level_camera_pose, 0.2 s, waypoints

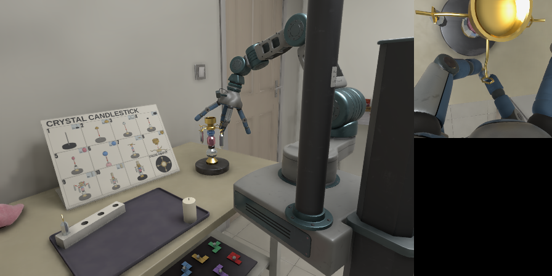R 56 252 1036, -31 95 -3, -8 0 100, 13, tips 0 -16 158, 116 0 145, 0 17 158, -116 0 145. Base. Camera 421, -1 28 96, 100 4 0
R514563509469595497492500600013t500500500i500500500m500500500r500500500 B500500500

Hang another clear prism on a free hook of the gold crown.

R512564507469595497492500600000t500503499i501500500m500495498
